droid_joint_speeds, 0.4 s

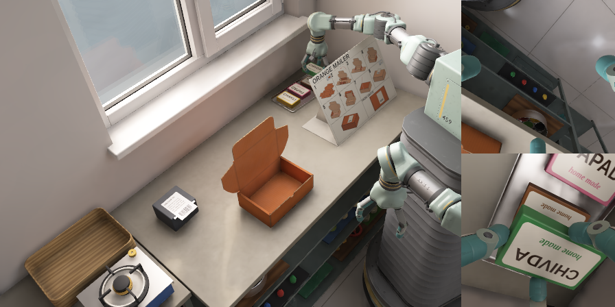R joints 116 117 -112 66 109 -102 60, 86 -792 105, 0 -4 -100, 24 -97 4, 61, tips 0 -37 146, 35 19 146, -34 19 146. L joints 94 28 -91 117 128 -108 34, 415 84 223, 0 0 -100, -1 100 0, 113, tips 0 65 147, 56 -32 146, -56 -32 146. Torso joints 373. Base. Camera 1010 659 1291, -21 -68 -70, -90 41 -13

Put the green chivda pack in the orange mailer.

[-0.30, -0.31, 0.33, 0.23, 0.48, -0.45, 0.67, 0.67, 0.000, 0.000, 0.000, -0.002, 0.001, 0.000, 0.000, 0.000, 0.000, 0.00, 0.00, 0.00, 0.00, 0.00, 0.00, 0.00, 0.20, 0.000, 0.000, 0.000, 0.000, 0.000, 0.000, 0.000, 0.000, 0.000, 0.001, 0.000, 0.000, 0.000]
